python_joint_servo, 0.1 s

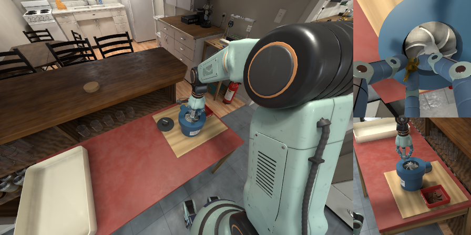R joints -5 20 101 -1 51 33, 474 45 208, 0 1 -100, 88 -47 0, 12, tips 0 -15 147, 12 7 146, -12 7 146. Torso joints 277. Base. Camera 48 200 731, 62 -8 -78, -13 -99 0
arm.servo_j([-0.091, 0.346, 1.764, -0.009, 0.893, 0.582])
arm.gripper.move(0.012)
arm.move_thumb(0.000, -0.015, 0.147)
arm.move_index(0.012, 0.007, 0.146)
arm.move_middle(-0.012, 0.007, 0.146)
torso.move(0.277)
base.move(0.000, 0.000, 0.000)

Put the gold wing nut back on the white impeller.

arm.servo_j([-0.083, 0.404, 1.673, -0.008, 0.924, 0.574])
arm.gripper.move(0.000)
arm.move_thumb(0.000, -0.009, 0.144)
arm.move_index(0.008, 0.002, 0.143)
arm.move_middle(-0.009, 0.003, 0.144)
